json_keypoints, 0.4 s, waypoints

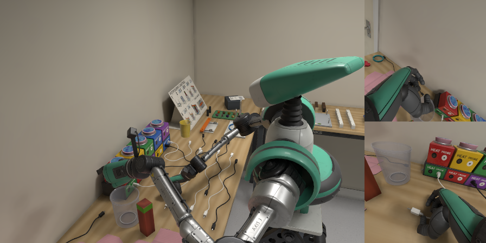R 485 -16 12, 6 44 -89, 100 -8 2, 15, tips 18 25 107, 17 68 108, 7 43 74, -10 40 66, -22 39 60. L 546 241 357, 50 -73 -46, -76 -63 17, 15, tips 18 -26 107, 17 -68 107, 6 -43 74, -10 -40 67, -21 -39 60. Base. Camera 30 893 895, 34 -84 -43, -93 -36 -4
{"right": {"points": [477.9, -69.6, 118.9, 467.1, -14.9, 11.2, 502.4, -17.9, 12.0], "thumb": [17.6, 25.3, 106.7], "index": [17.4, 68.0, 107.7], "middle": [6.6, 43.5, 74.3], "ring": [-10.0, 40.2, 65.8], "little": [-21.6, 39.3, 59.8]}, "left": {"points": [486.2, 328.4, 412.8, 533.2, 229.7, 360.4, 559.6, 251.7, 354.3], "thumb": [17.6, -25.8, 106.7], "index": [17.3, -68.0, 107.4], "middle": [6.1, -43.4, 74.5], "ring": [-9.8, -40.0, 66.5], "little": [-21.3, -39.0, 59.8]}, "base": [0.0, 0.0, 0.000]}

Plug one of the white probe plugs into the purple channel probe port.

{"right": {"points": [476.0, -63.0, 105.6, 468.5, -8.4, -2.1, 498.1, -11.2, -1.4], "thumb": [17.6, 27.6, 106.7], "index": [17.4, 63.0, 107.7], "middle": [6.6, 43.5, 74.4], "ring": [-10.0, 40.2, 65.7], "little": [-21.0, 38.9, 59.6]}, "left": {"points": [486.2, 328.6, 412.8, 533.1, 229.8, 360.4, 559.6, 251.9, 354.2], "thumb": [17.6, -25.7, 106.7], "index": [17.2, -68.2, 107.2], "middle": [6.1, -42.8, 74.1], "ring": [-9.8, -40.0, 66.8], "little": [-21.2, -39.7, 59.4]}, "base": [0.1, 0.1, 0.000]}
